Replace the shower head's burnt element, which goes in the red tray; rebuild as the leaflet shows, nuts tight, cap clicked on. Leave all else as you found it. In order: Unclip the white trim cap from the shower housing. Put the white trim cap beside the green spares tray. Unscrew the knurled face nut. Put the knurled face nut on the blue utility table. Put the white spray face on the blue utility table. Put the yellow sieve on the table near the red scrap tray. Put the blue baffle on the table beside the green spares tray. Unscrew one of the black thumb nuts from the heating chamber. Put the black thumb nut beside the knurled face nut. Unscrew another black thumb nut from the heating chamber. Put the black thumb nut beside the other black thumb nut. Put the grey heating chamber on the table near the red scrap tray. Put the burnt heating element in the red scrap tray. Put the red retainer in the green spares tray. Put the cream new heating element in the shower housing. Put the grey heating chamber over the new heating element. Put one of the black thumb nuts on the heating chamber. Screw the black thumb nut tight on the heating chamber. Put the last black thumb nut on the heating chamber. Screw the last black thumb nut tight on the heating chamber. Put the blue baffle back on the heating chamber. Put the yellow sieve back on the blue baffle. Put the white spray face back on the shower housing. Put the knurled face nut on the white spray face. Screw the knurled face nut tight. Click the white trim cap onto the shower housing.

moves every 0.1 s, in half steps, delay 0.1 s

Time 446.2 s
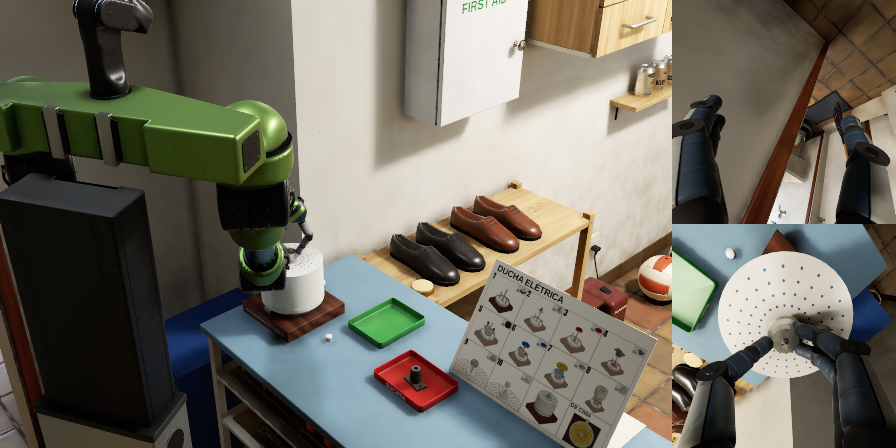C530 R469769690500600500400500503023t500479644i512520647m488519646e460731606 L289758729479588543463533413126t500575645i512426647m488426647e338727643

R501498497500368500500t500497500i500503500m500504500
R502498496502354499500t500497500m500504500
R502498496502350499500
R502498496503354498500t500497501i500495500m500496500
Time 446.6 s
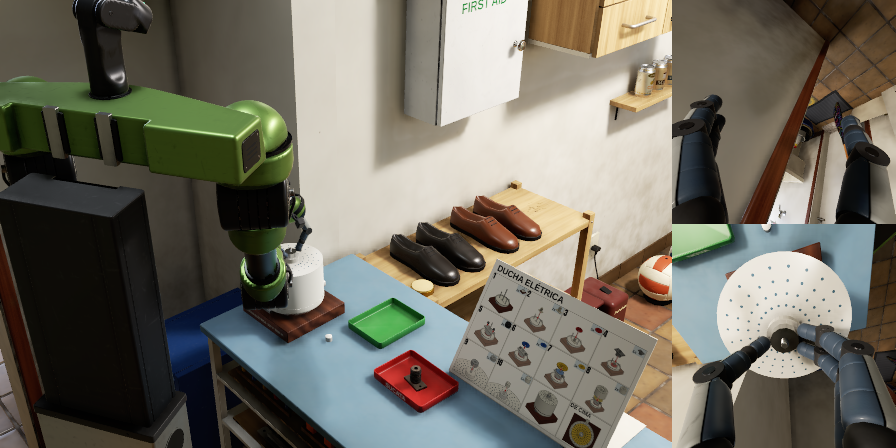C530 R468770690499600499421499439030t500476644i512523647m488522646e461737597 L289758729479588543463533413126t500575645i512426647m488426647e338727643

R502498499503384498500t500501501i500497500m500498500
R502498499504424500500t500506499i500494498m500495499
R503498501503480501500t500504500i500497500m500501500
R503498498501528502500t500504500i500500501
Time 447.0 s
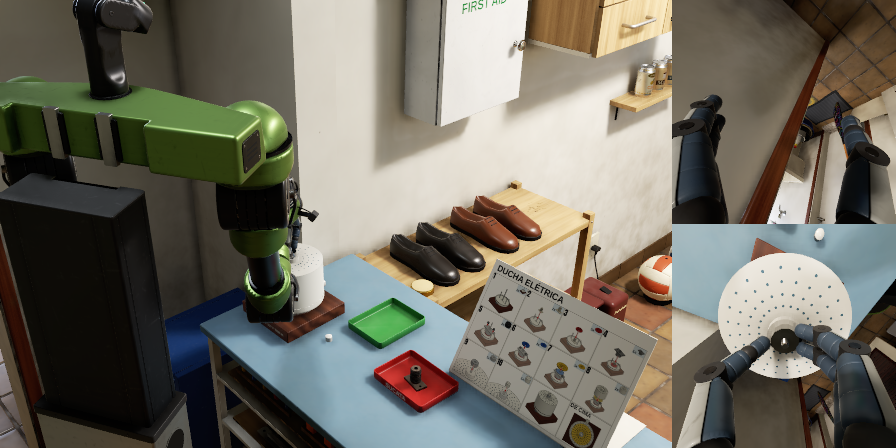C530 R468769690501600500468500405026t500477645i512520646m488521646e465741591 L289758729479588543463533413126t500575645i512426647m488426647e338727643

R502498496501576502500t500501500i500498500m500498500
R502500496501612502500t500507498i500493498m500492498
R501500497500636500500t500512495i500488495m500486496
R502498499500648500500t500514495
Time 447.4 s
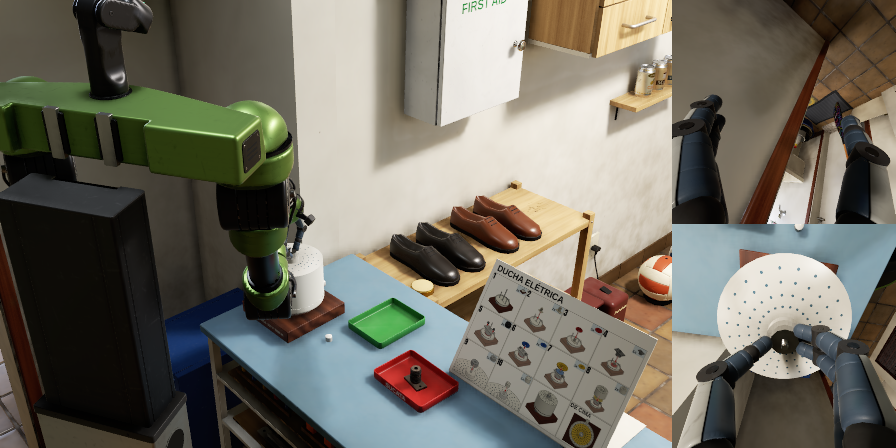C530 R469770689499600500435499424023t500479645i512518646m488520646e463740592 L289758729479588543463533413126t500575645i512426647m488426647e338727643

R501496497501652497500t500514495i500488496m500488496
R503496498501644497500t500510497i500492498m500491498
Rt500503499i500497499m500497499
R503496498499534498500t500499500i500501500m500501500
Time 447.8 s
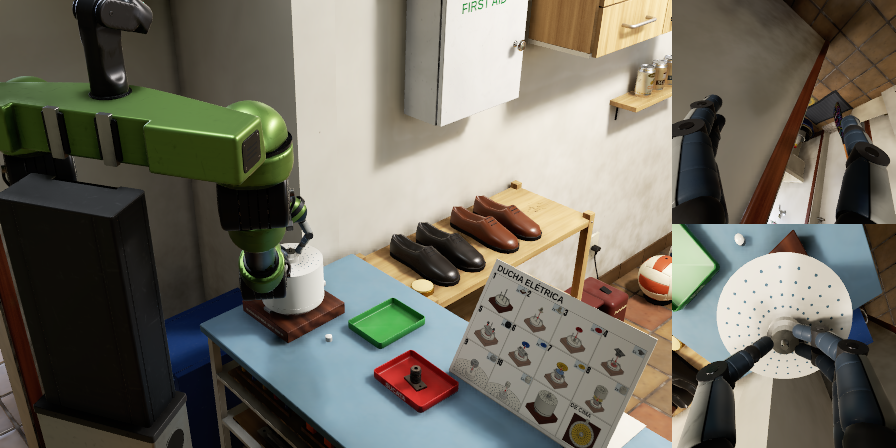C530 R469770689499600501400499492022t500480644i512518646m488519646e460734602 L289758729479588543463533413126t500575645i512426647m488426647e338727643

R502496499499460498500t500497500i500502500m500502500
R502498499500406500500t500496500i500503500m500503500
R502498499500370500500i500503500m500503500
R502498496502356499500
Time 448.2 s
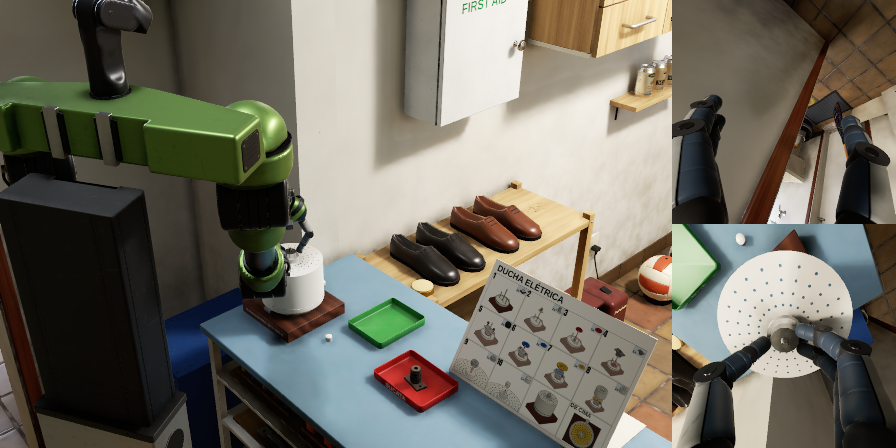C530 R469770690499600500403499475028t500476644i512521646m488521646e460733602 L289758729479588543463533413126t500575645i512426647m488426647e338727643

R502498496502350499500i500503500m500503500
R501498497503354498500t500502501i500496500m500496500
R502498499503384498500t500503501
R503496501504424500500
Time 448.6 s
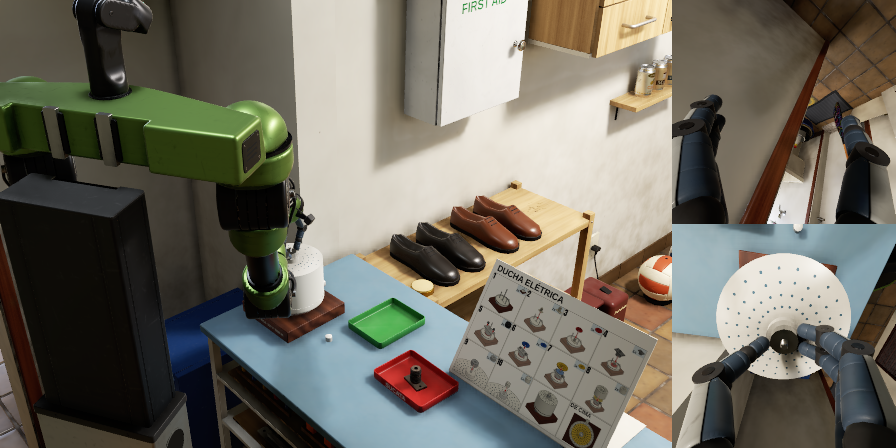C530 R468770689500600499450499413029t500476645i512522646m488522646e463740593 L289758729479588543463533413126t500575645i512426647m488426647e338727643

R503496501503480501500t500499500i500500499m500501500
R502498499501526502500t500505498i500495498m500497499
R502498496501576502500t500511496i500491497m500492497
R502500496501612502500t500515494i500488496m500488496
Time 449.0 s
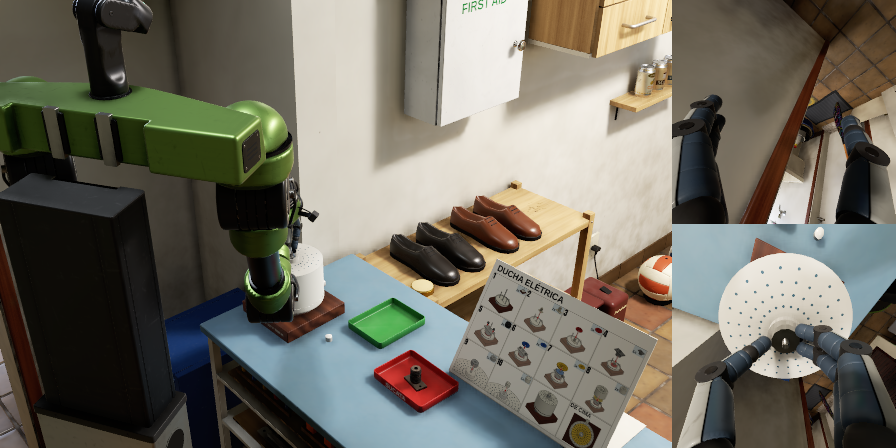C530 R469769690500600500461500408025t500478645i512520646m488521646e465741591 L289758729479588543463533413126t500575645i512426647m488426647e338727643

R502498496500636500500t500513495
R501498497500648500500t500514496i500489497m500488497
R501498497501652497500t500513496m500488496
R501498497501646497500t500510497i500492498m500491497
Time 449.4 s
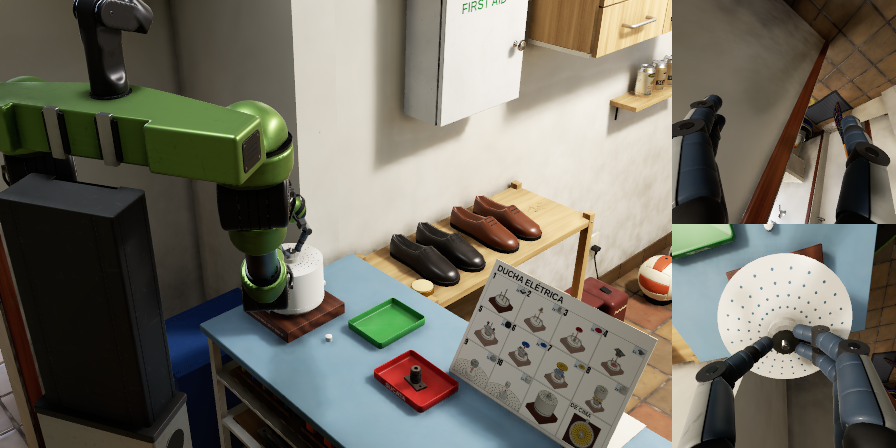C530 R469770689499600500411499455022t500480644i512518646m488519646e462737597 L289758729479588543463533413126t500575645i512426647m488426647e338727643

Rt500503499i500498499m500497499
R502496499501540497500t500499500i500501500m500501500
R502498499499464498500t500498500i500502500m500502500
R502498499500408500500t500497500i500503500m500503500
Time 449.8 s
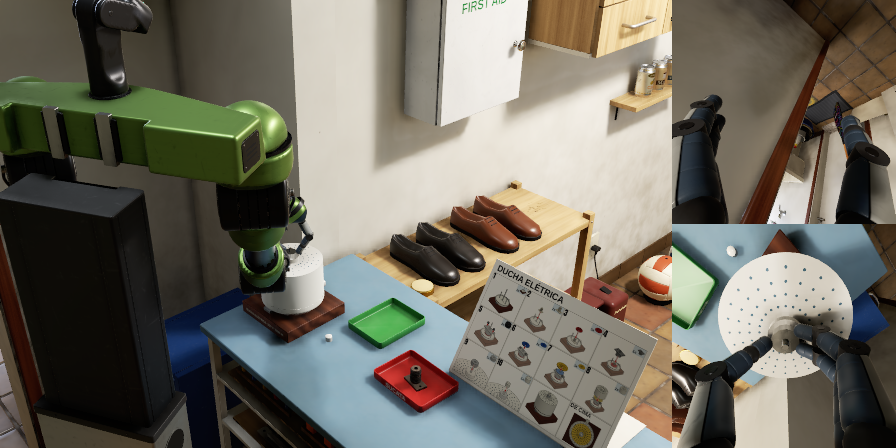C530 R469770689500600501400500502025t500478644i512520646m488521646e460732605 L289758729479588543463533413126t500575645i512426647m488426647e338727643

R502498499500372500500
R502498496502362499500t500498501m500497500
R503496498502388499500t500504500i500496499m500496499
R503498498503428498500t500510498i500491498m500491498
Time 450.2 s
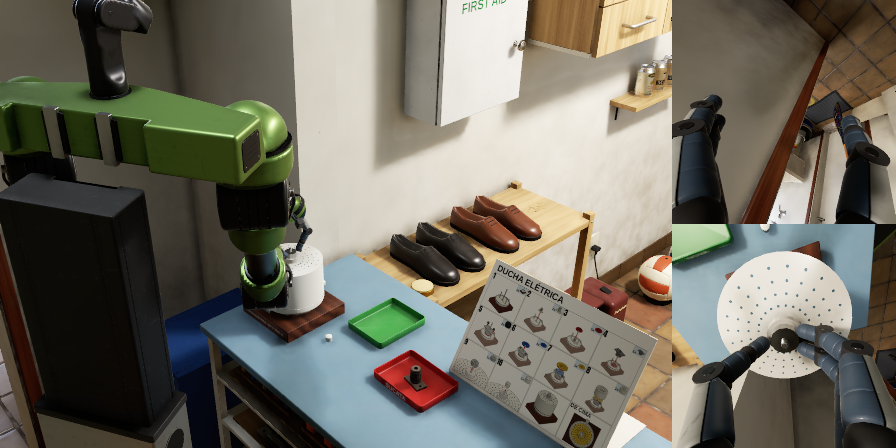C530 R468770690499600500419499442029t500475645i512522646m488521646e461737598 L289758729479588543463533413126t500575645i512426647m488426647e338727643

R502498499502478499500t500515495i500487497m500489497
R501500497502522499500m500489496
R501500497500572500500t500513495i500488496m500488496
R502500496501610502500m500487496
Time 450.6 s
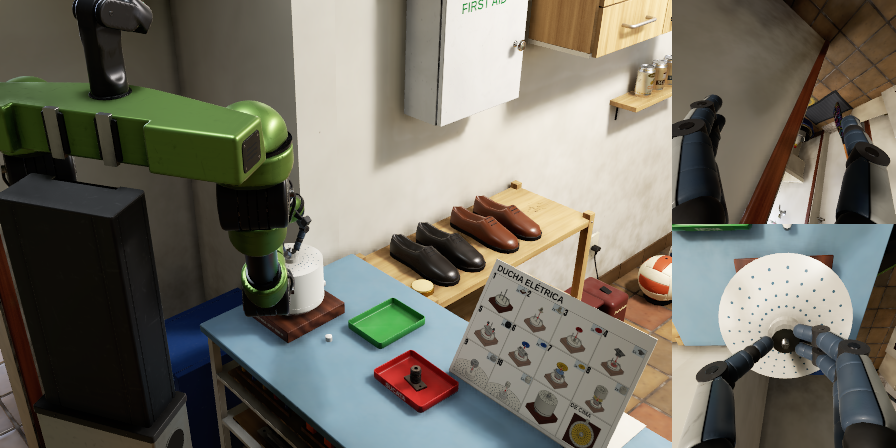C530 R469769690500600500427500432022t500480644i512518646m488519646e463739594 L289758729479588543463533413126t500575645i512426647m488426647e338727643

R502498496501636502500i500489497
R502498496500640500500
R501498497499608498500
hold
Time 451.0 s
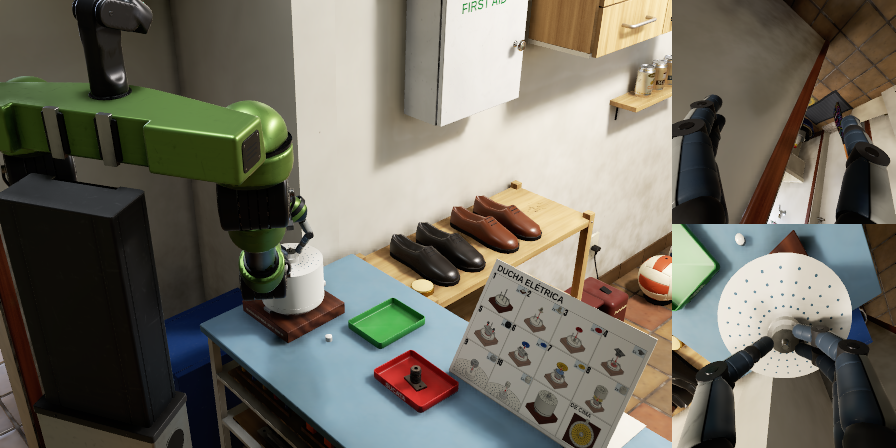C530 R469769689499600501400499492022t500480644i512518646m488519646e461734602 L289758729479588543463533413126t500575645i512426647m488426647e338727643

hold
hold
hold
hold
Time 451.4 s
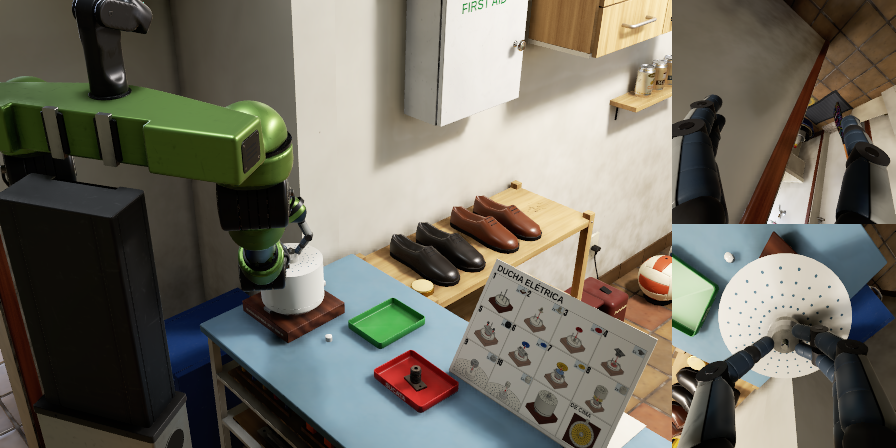C530 R469769689500600500401500510021t500481643i512517646m488519646e460731606 L289758729479588543463533413126t500575645i512426647m488426647e338727643

R504500500500500500500t500509498i500493498m500490497
R503500501500490500500t500503499i500498499m500497499
R503500501500454500500t500499500i500501500m500501500
R503500501502410499500t500498500i500502500m500502500
R502500499502376499500t500497500i500503500m500503500
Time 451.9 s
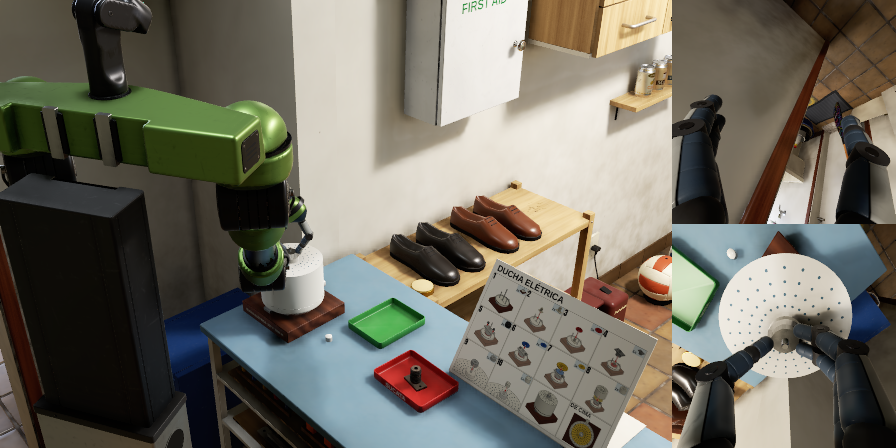C530 R469769689500600500400500499024t500479644i512519646m488520646e460731606 L289758729479588543463533413126t500575645i512426647m488426647e338727643

R502500499502358499500t500497500m500503500
R502498496502354499500
R502498499502358499500t500501502m500496500
R502496499504394500500
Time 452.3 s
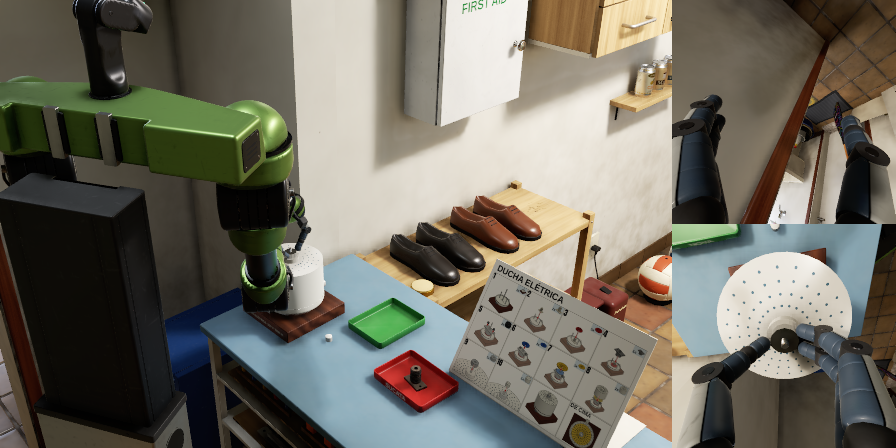C530 R468770690500600499427499432029t500476644i512522646m488523646e462738596 L289758729479588543463533413126t500575645i512426647m488426647e338727643

R502498499504436500500
R503498498503476501500t500504500
R503498498503504501500t500505498i500496499m500497499
R502500496500550500500t500508497i500492498m500494498
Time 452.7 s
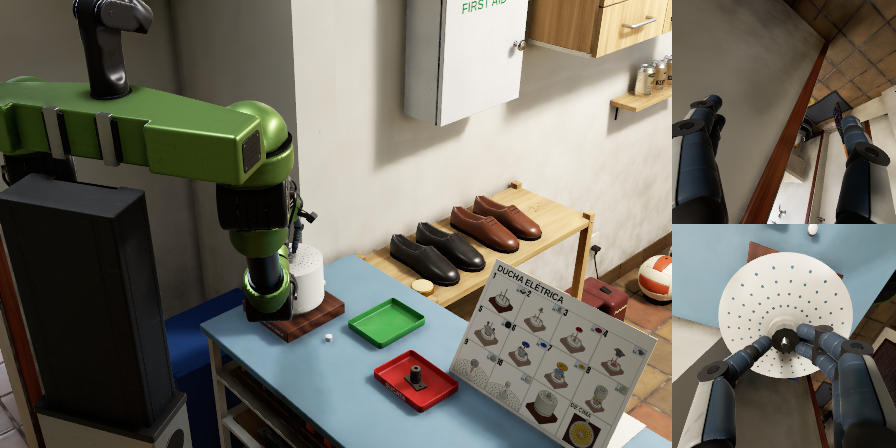C530 R468769690500600500456500410025t500479646i512522646m488520647e464740591 L289758729479588543463533413126t500575645i512426647m488426647e338727643

R502500496500592500500t500506497i500493498
R502498496500626500500t500507497i500493498m500493497
R504498495500642500500t500509497i500493498m500492498
R504498495500648500500t500510497i500492498
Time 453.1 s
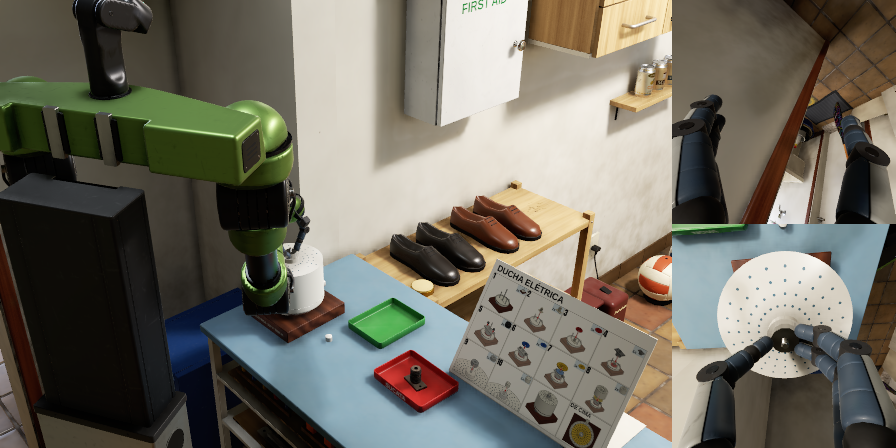C530 R468770690499600500420500439023t500479644i512520646m488518646e462739595 L289758729479588543463533413126t500575645i512426647m488426647e338727643

R503498493500642500500t500512496i500491497m500491497
R503498493501606497500t500514495i500490497m500489496
R502496496501562497500i500492497m500487495
Rt500512496i500493498m500486495
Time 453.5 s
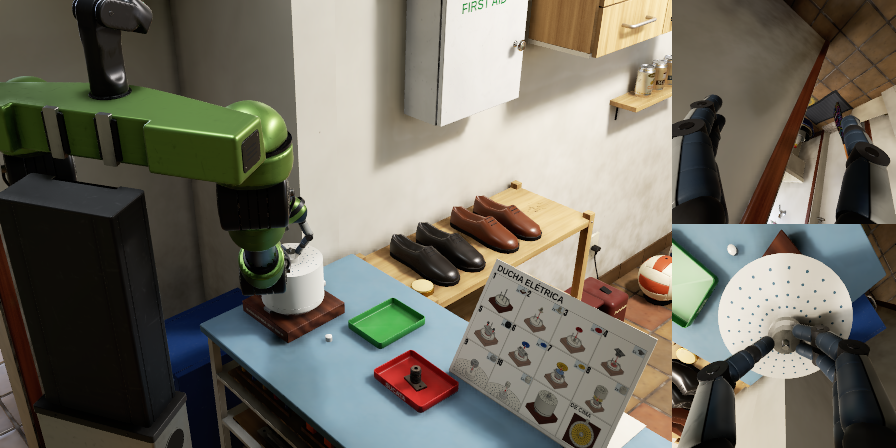C530 R469770689500600501400500504021t500481644i512517645m488520647e460732604 L289758729479588543463533413126t500575645i512426647m488426647e338727643

Rt500511496m500485495
R501498502
hold
hold
Rt500508497i500495498m500488496
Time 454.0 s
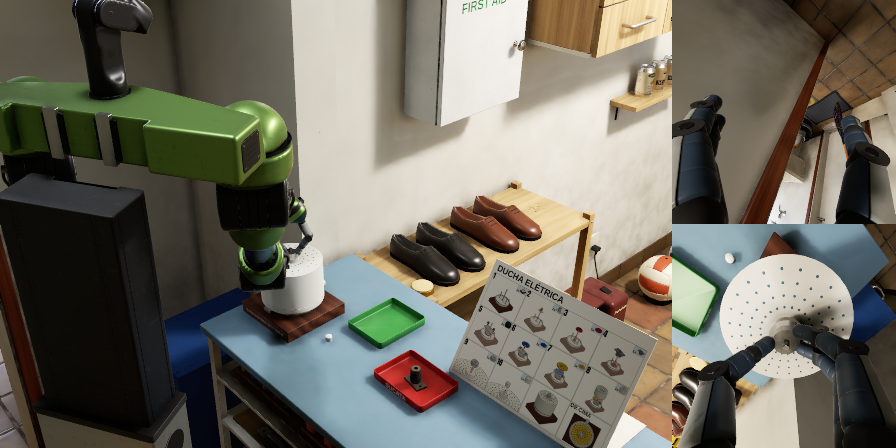C530 R469769689501600500401501511020t500482644i512517646m488520647e460731606 L289758729479588543463533413126t500575645i512426647m488426647e338727643

Rt500503499i500498499m500496499
Rt500499500i500501500m500501500
Rt500498500i500502500m500502500
Rt500497500i500503500m500503500
Rt500496500i500504500m500504500
Rt500494501i500507501m500505500
Ri500507501m500503500
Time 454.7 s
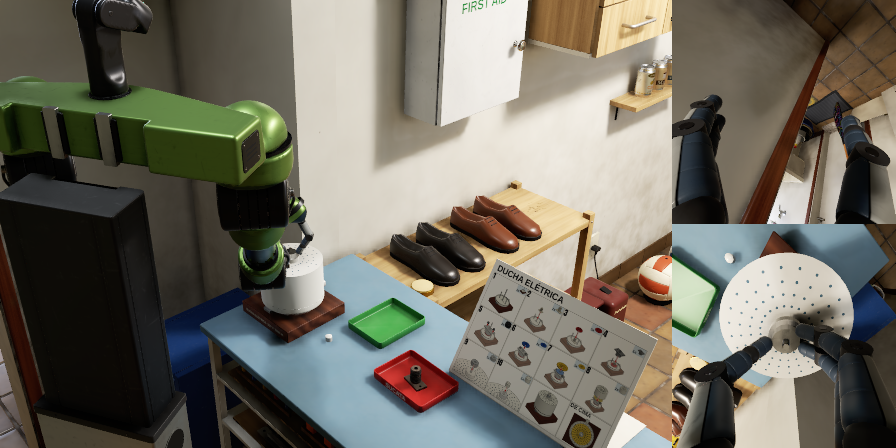C530 R469769689501600500401500512028t500478644i512521646m488524647e460730606 L289758729479588543463533413126t500575645i512426647m488426647e338727643

hold
Rt500498501i500502500
R501494494
R501478494506496499500
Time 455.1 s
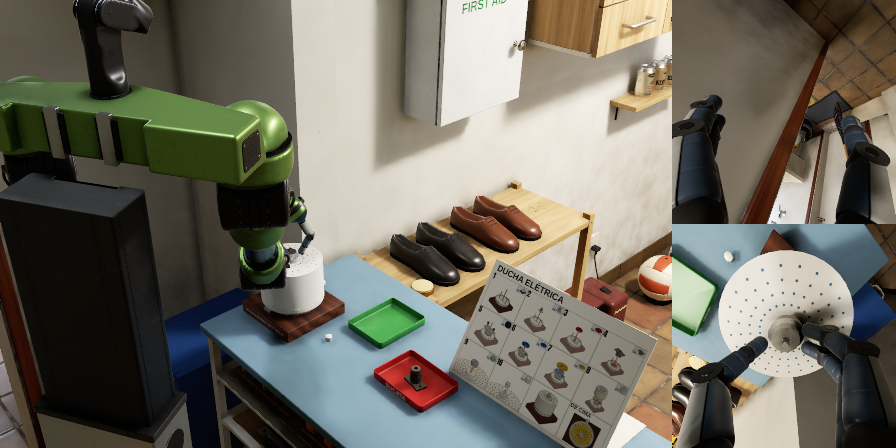C530 R469769690500600501401500511037t500473645i512528647m488527647e460730606 L289758729479588543463533413126t500575645i512426647m488426647e338727643

R503456493511490498500t500499500
R513432480512488497500
R529422459511486495500t500504500i500496500m500495500
R552438432509488495500i500495500m500494500
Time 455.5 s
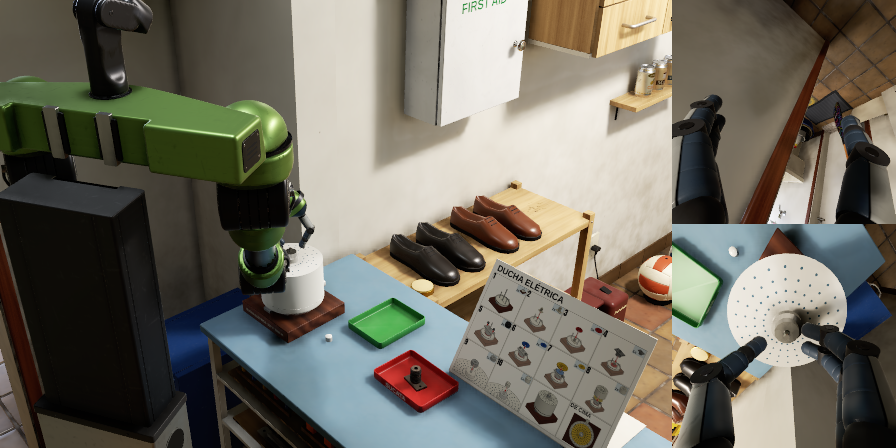C530 R470763688501600505400501507038t500472645i512527646m488527647e460732604 L289758729479588543463533413126t500575645i512426647m488426647e338727643

R569466410504490495500t500505500
R578504402496492498500t500501500i500499500m500498500
R580536401493494500500t500505499i500496500m500496499
R571568414488496503500t500501500i500498500m500499500
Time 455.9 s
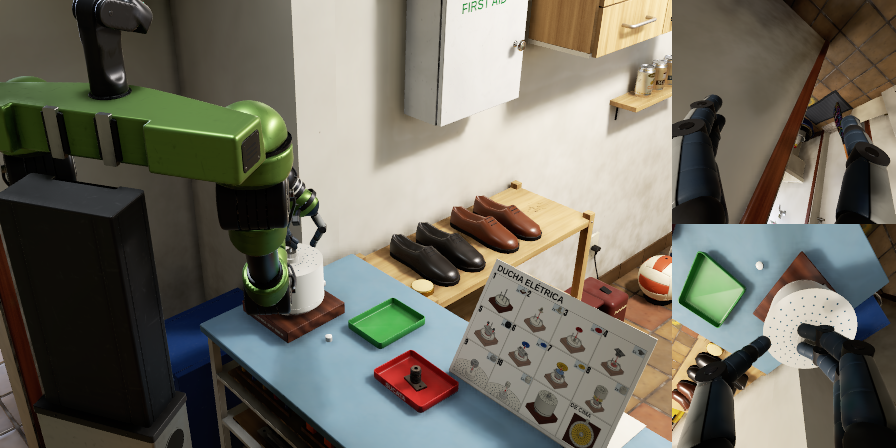C530 R480758676503600508400503501029t500476645i512523646m488521647e463739595 L289758729479588543463533413126t500575645i512426647m488426647e338727643

R560592426489498505500t500506498i500496499m500495498
R547610443489496505500t500499500i500499500m500501500
R537622454492494502500
R530628461497492502500t500498501i500501501
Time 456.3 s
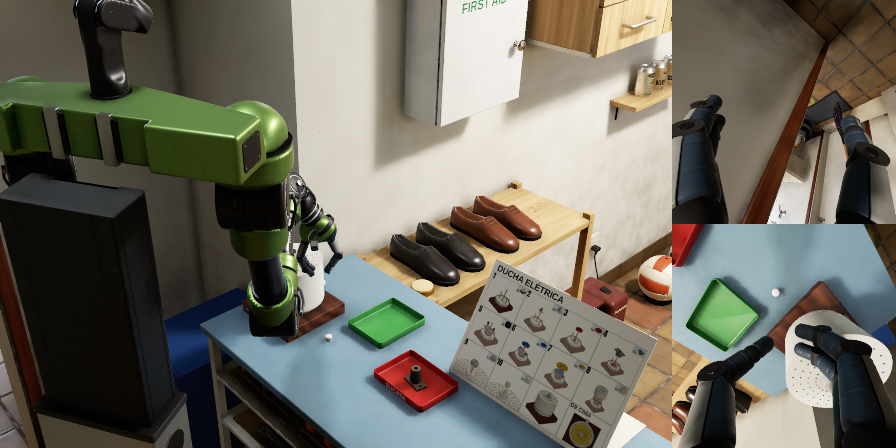C530 R489772665501600502400501499023t500480644i512520646m488519646e467744583 L289758729479588543463533413126t500575645i512426647m488426647e338727643

R526632465500492500500t500499501
R522626470500492500500
R519616477502492499500
R511596484
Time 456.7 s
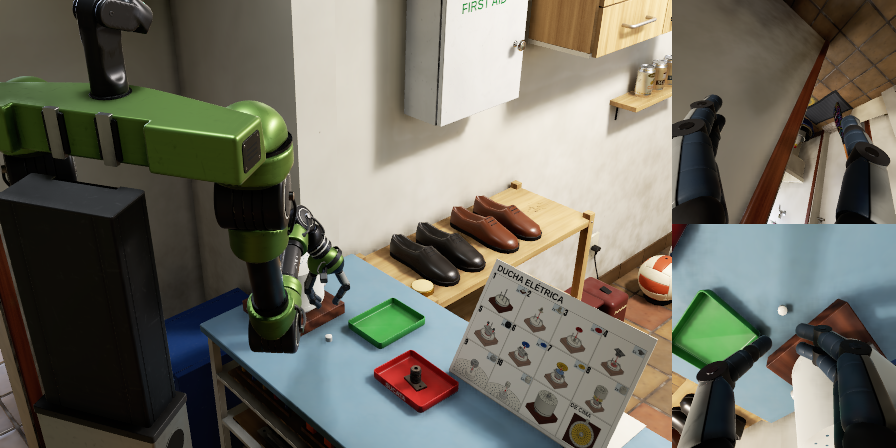C530 R493792660500600500400500495026t500478645i512521647m488520646e468748574 L289758729479588543463533413126t500575645i512426647m488426647e338727643

R505576490
R503548493
hold
hold
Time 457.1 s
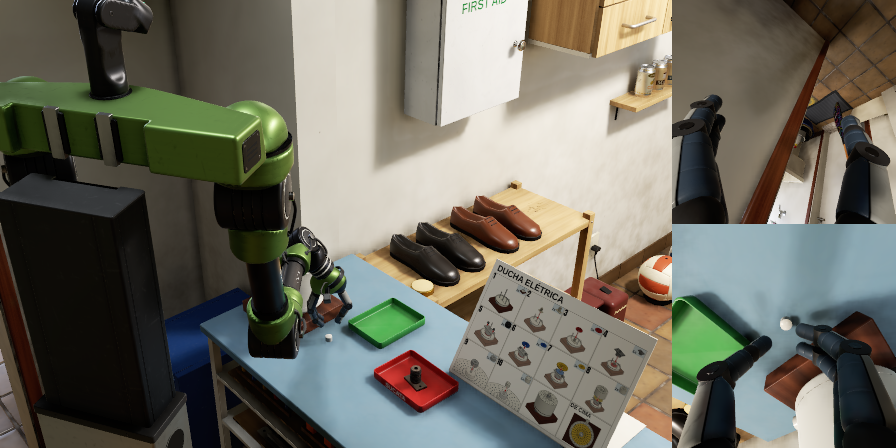C530 R494804659500600500400500493026t500478646i512521647m488520646e468748571 L289758729479588543463533413126t500575645i512426647m488426647e338727643

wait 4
R502500499
R500500500
hold
hold
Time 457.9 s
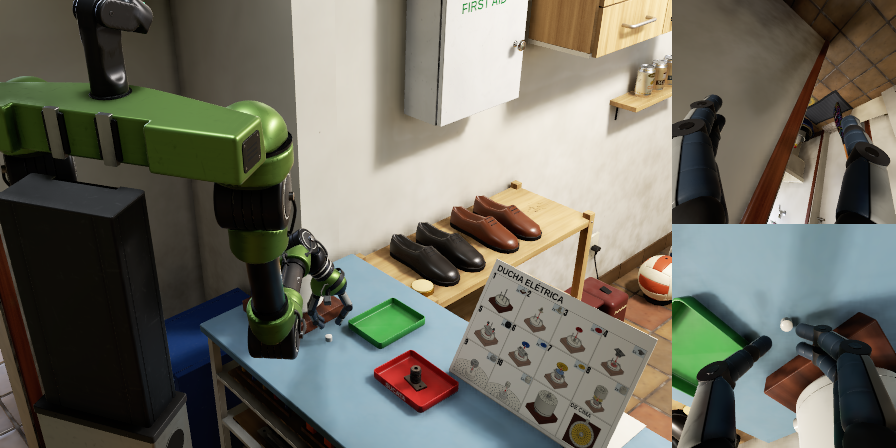C530 R494805659500600501400501493026t500478646i512521647m488520646e468748570 L289758729479588543463533413126t500575645i512426647m488426647e338727643

hold
R502522496498500501500
R501542494
R501552494
R500548496
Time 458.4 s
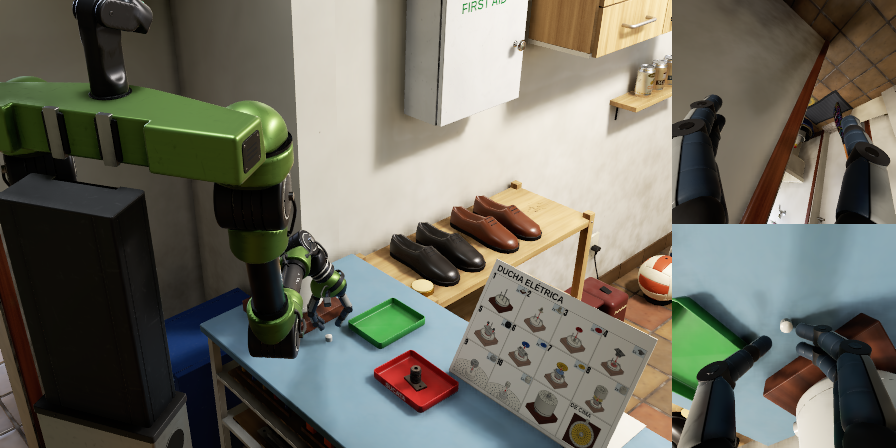C530 R494807659500600500400500493026t500478646i512521647m488520646e468748571 L289758729479588543463533413126t500575645i512426647m488426647e338727643

R501538497
R501528497
R501520497
R501514497
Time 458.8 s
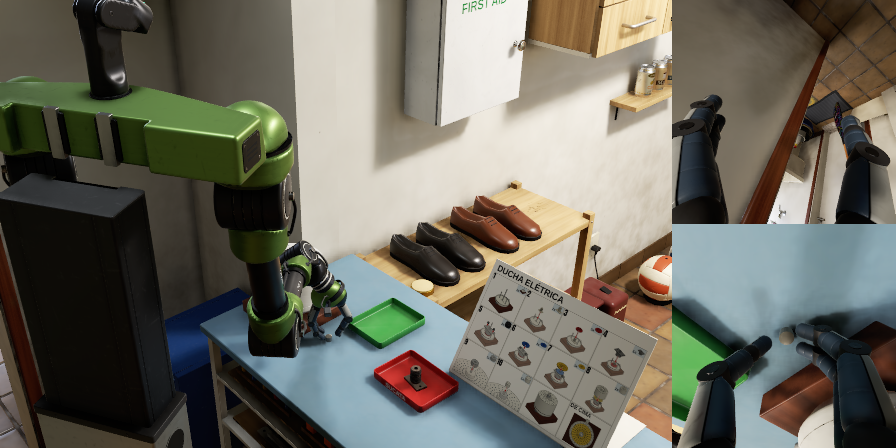C530 R494814658500600500400500493026t500478646i512521647m488520646e468748571 L289758729479588543463533413126t500575645i512426647m488426647e338727643

hold
hold
hold
Rt500504500i500495500m500496500
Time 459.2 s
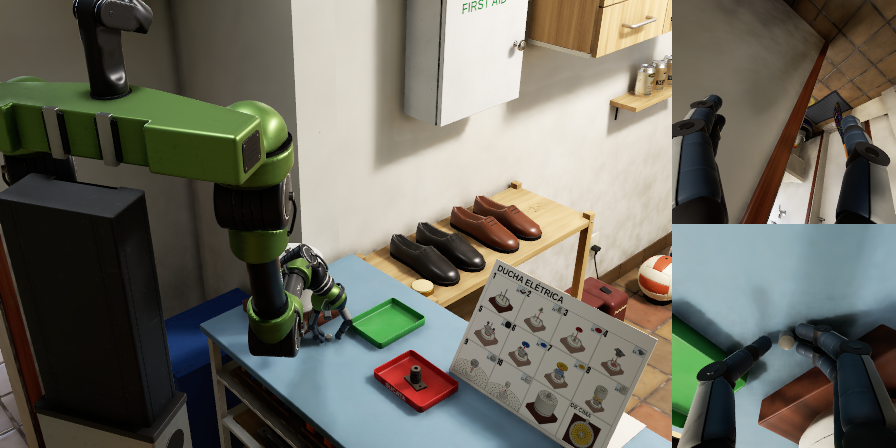C530 R494816658500600500400500493026t500478646i512521647m488520646e468748572 L289758729479588543463533413126t500575645i512426647m488426647e338727643

Rt500505500i500494500
Rt500505500m500495500
Rt500505500i500494500m500495500
Rt500505500i500494500m500495500
Rt500505500i500494500m500495500
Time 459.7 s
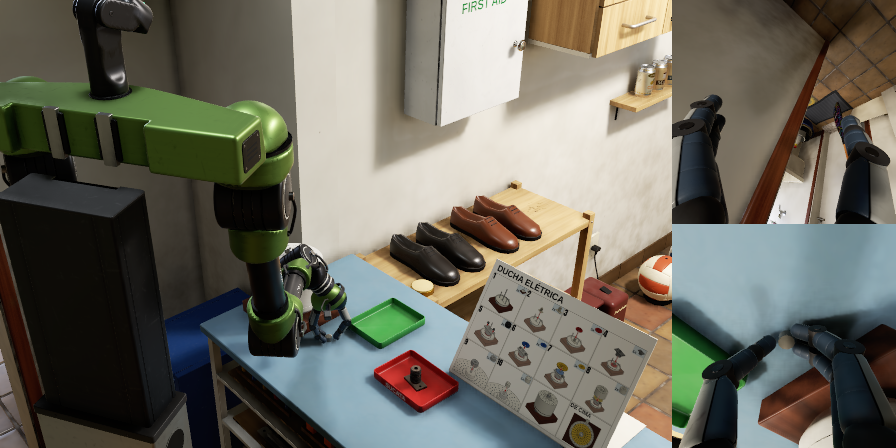C530 R494816658500600500400500493015t500483646i512515647m488516646e468748572 L289758729479588543463533413126t500575645i512426647m488426647e338727643

Rt500503500i500494500m500495500
Rt500502499i500498499m500499500
Rt500505497i500496497m500497498
Rt500509496i500494496m500495497
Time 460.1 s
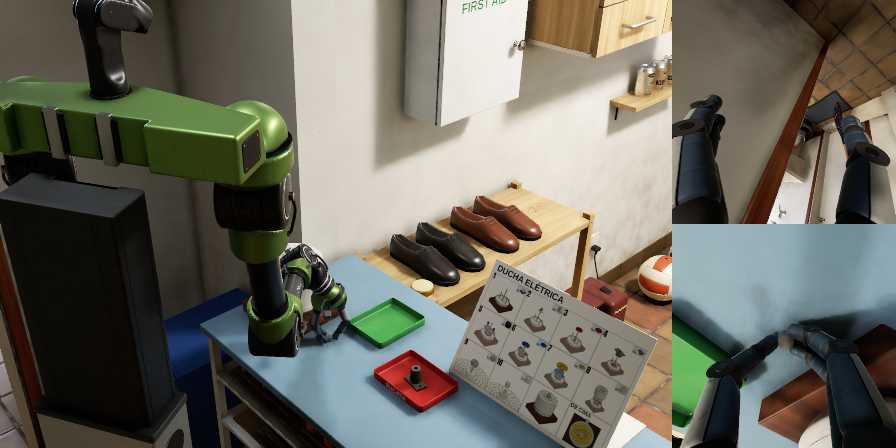C530 R493816658500600500400500493010t500485646i512512648m488513647e468748572 L289758729479588543463533413126t500575645i512426647m488426647e338727643

Rt500509496i500493497m500494497
hold
R501496497
hold
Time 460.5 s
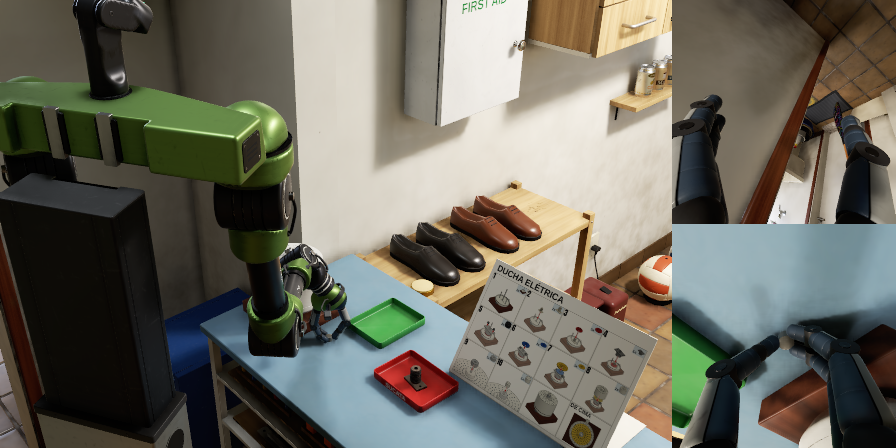C530 R494816658500600500400500493008t500487645i512512646m488513646e468748572 L289758729479588543463533413126t500575645i512426647m488426647e338727643

R501494497
hold
R502494499
R503492498
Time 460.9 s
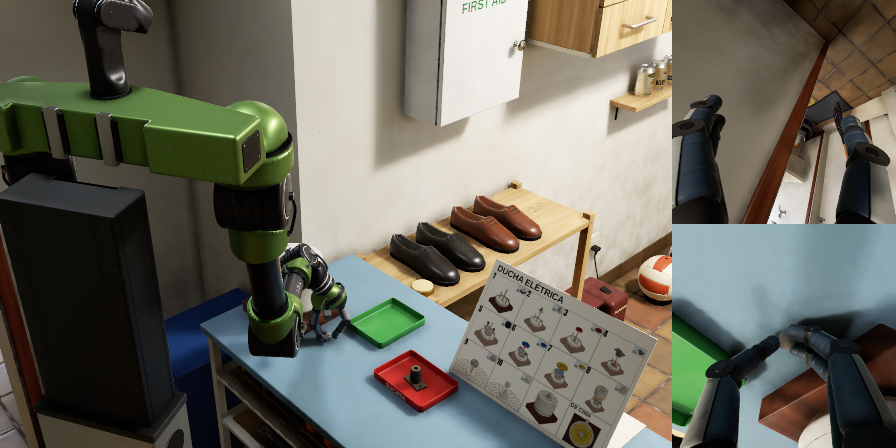C530 R493815658500600500400500493008t500487645i512512647m488513646e468748571 L289758729479588543463533413126t500575645i512426647m488426647e338727643

R502488499
R501482497
R501478497
R501472497
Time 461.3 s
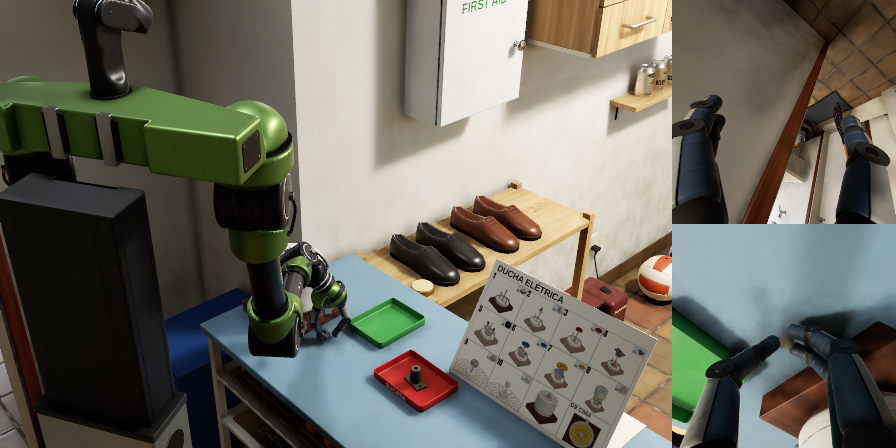C530 R494814659500600500400500493008t500487645i512512647m488513646e468748571 L289758729479588543463533413126t500575645i512426647m488426647e338727643

R501468497
R501476497
hold
R502494496
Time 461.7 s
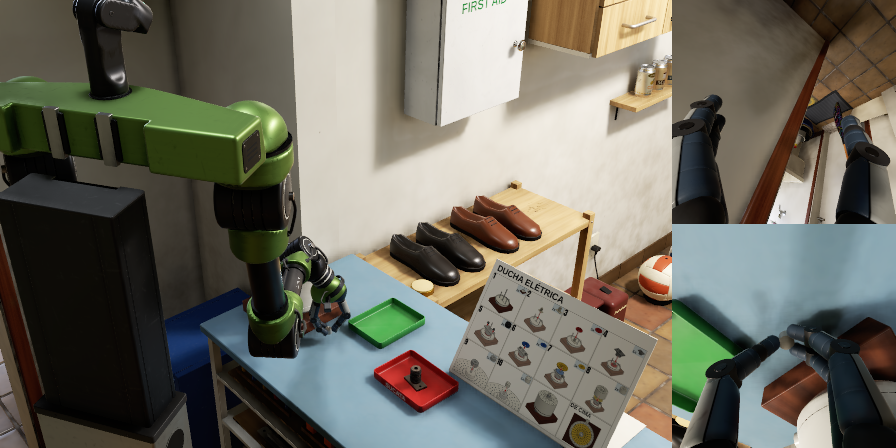C530 R494810659500600500400500493008t500487645i512512647m488513646e468748571 L289758729479588543463533413126t500575645i512426647m488426647e338727643

hold
hold
hold
R498478501501498502500
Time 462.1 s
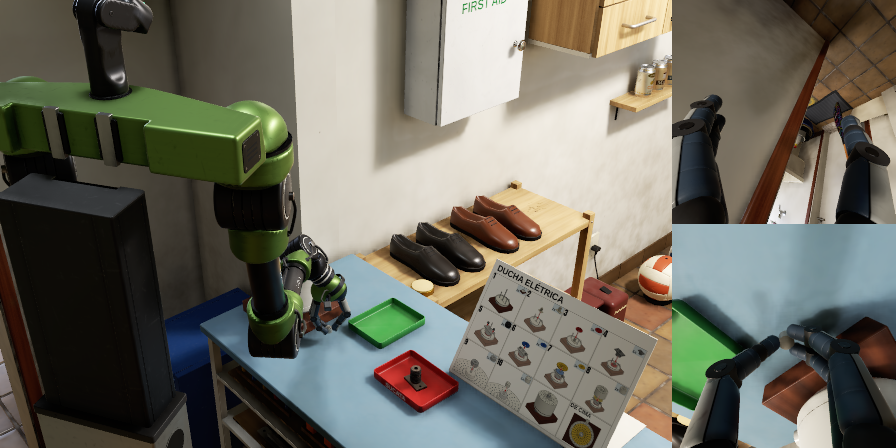C530 R494809658500600500400500493008t500487645i512512647m488513646e468748571 L289758729479588543463533413126t500575645i512426647m488426647e338727643

R494456506
R490420514501496502500
R485392518500494500500
R481368523500492500500
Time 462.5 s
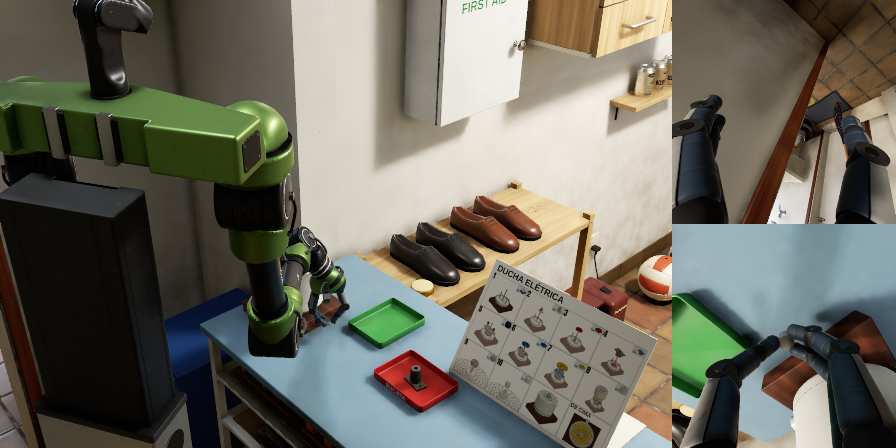C530 R493802660499600500400499492008t500487645i512512647m488513646e468748571 L289758729479588543463533413126t500575645i512426647m488426647e338727643

R480356524500490500500
R478352525499490503500
R476354529499488503500
R467358542499488503500
